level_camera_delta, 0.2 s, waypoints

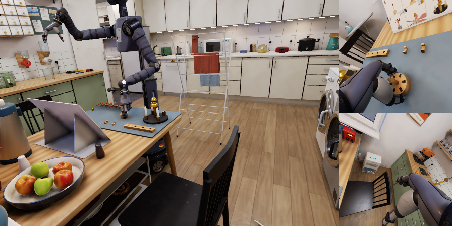R -873 -43 1592, 0 100 0, -85 0 -53, 96, tips 15 -12 123, 21 106 124, 4 106 125, -13 107 122, -28 104 102. L -356 486 1323, -1 100 -1, -22 1 98, 50, tips 15 -11 125, 24 -78 125, 6 -75 125, -10 -43 56, -22 -42 51. Base. Camera 1270, -3 35 93, 100 7 0

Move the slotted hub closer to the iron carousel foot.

R500500500 L500501500500500500499t500501500i500499500m500499500r500501500l500500500 B500500500
